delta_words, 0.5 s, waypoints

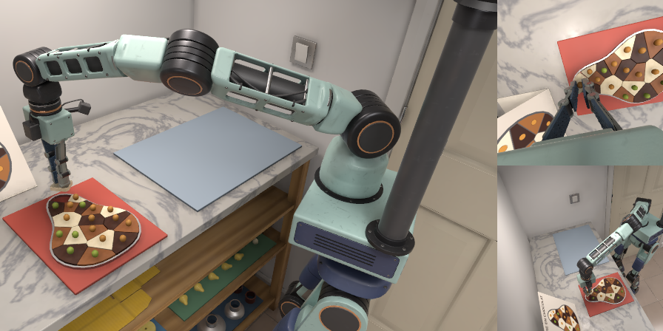R -396 639 821, 1 100 0, 80 -1 -60, 12. Base. Camera 719, 5 56 82, 100 -10 0

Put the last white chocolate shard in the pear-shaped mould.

R left 7 down 24 near 3 cw 3 close 12
